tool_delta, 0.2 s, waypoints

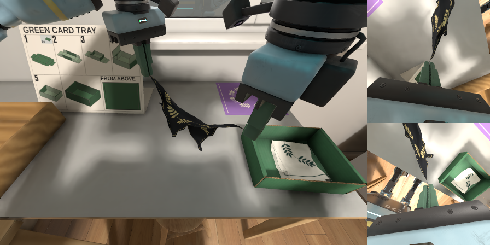R 109 161 142, 0 100 1, 70 -1 71, 2. L -94 161 341, 1 100 0, -70 1 -71, 2. Base. Head 0 46. Camera 1153, 0 72 70, 100 0 0

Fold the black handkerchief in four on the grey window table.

R506519505500500500498 L491481505500500500501 B500500500
